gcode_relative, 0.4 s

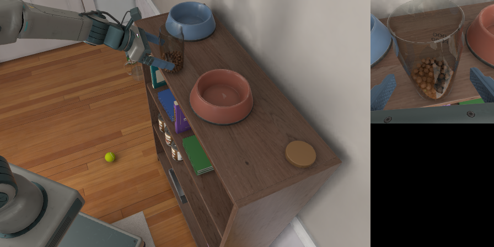R 591 -235 703, 51 -65 -57, -79 -62 1, 110. Camera -38 -557 1280, 56 23 -80, 37 -93 -1

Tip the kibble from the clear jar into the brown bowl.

G91 G1 X14.3 Y-18.7 Z-15.8 A0.1 B-0.2 C-0.2 S110.0
